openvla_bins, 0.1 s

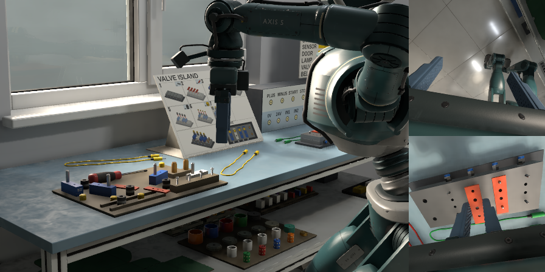R 464 -46 2216, -1 98 21, -69 14 -71, 21. L 36 -11 1107, -1 98 21, 8 -20 98, 110. Base. Camera 475, 1 -98 -21

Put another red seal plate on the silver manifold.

128 130 129 128 128 128 0 128 128 128 128 128 128 255 128 128 128
